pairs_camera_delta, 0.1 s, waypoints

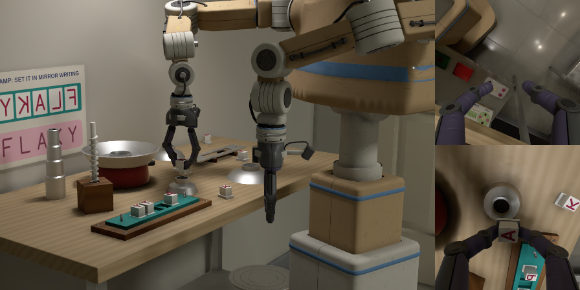R -96 45 1753, -2 98 21, 86 12 -49, 21, tips 0 -18 146, 0 19 146. L 106 135 1348, 0 98 21, -2 21 -98, 41, tips 0 29 146, 0 -28 146. Base. Camera 1280, 1 -98 -21

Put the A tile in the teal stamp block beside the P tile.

R: position x=+0 y=+0 z=+0 rotation rx=+0.1 ry=-0.9 rz=-0.2 grip=-14 thumb thumb_x=+0 thumb_y=+10 thumb_z=-4 index index_x=+0 index_y=-15 index_z=-6 | L: position x=-1 y=+1 z=+0 rotation rx=+0.0 ry=+0.2 rz=+0.2 grip=+1 thumb thumb_x=+0 thumb_y=+0 thumb_z=+0 index index_x=+0 index_y=+0 index_z=+0 | base forward=+34 left=+16 turn_left=+1.6
